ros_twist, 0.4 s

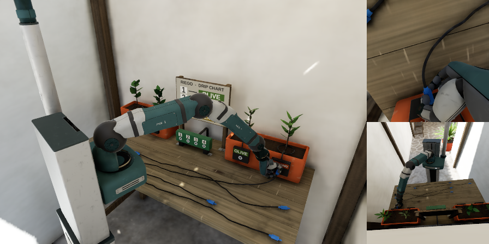R 744 -312 54, 72 -56 -41, -17 43 -89, 2, tips 20 35 105, 18 59 108, 6 45 63. Base. Camera -237 -739 847, 58 67 -46, 75 -66 -1

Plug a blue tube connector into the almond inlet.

twist: {linear: {x: 0.006, y: 0.005, z: 0.000}, angular: {x: 0.00, y: 0.00, z: 0.00}}
gripper: {position: 0.000}
thumb: {thumb_x: 0.000, thumb_y: 0.000, thumb_z: 0.000}
index: {index_x: 0.000, index_y: 0.000, index_z: 0.000}
middle: {middle_x: 0.000, middle_y: 0.000, middle_z: 0.000}
cmd_vel: {linear: {x: 0.000, y: 0.000}, angular: {z: 0.000}}
